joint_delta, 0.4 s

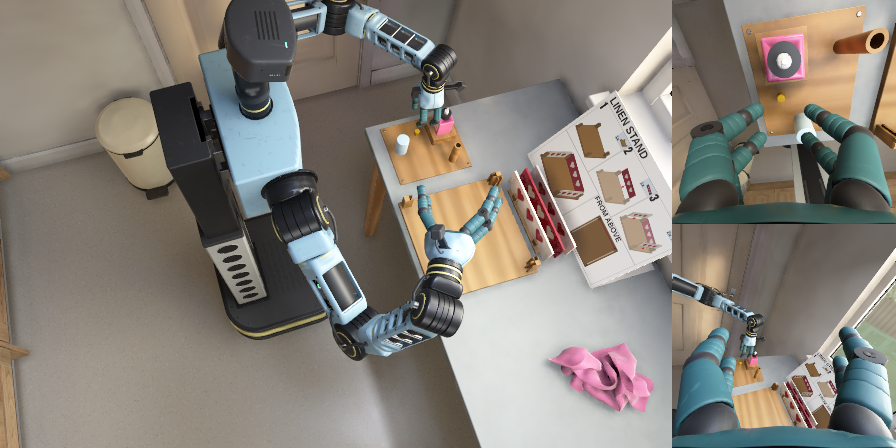R joints 16 52 53 117 -54 89 -131, 347 -335 537, 54 84 -7, 78 -47 41, 112, tips 19 -66 131, 19 66 131, -19 66 131, -19 -66 131. L joints 69 23 -73 83 -110 96 -42, 507 74 123, -1 -1 -100, -16 -99 1, 41, tips 18 29 131, 19 -29 131, -19 -28 131, -19 28 131. Torso joints 741. Base. Camera -4 -662 1475, 12 34 -93, 95 -31 1

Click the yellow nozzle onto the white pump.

L459511503533478492716499t500500500i500500500m500500500r500500500 B500500500
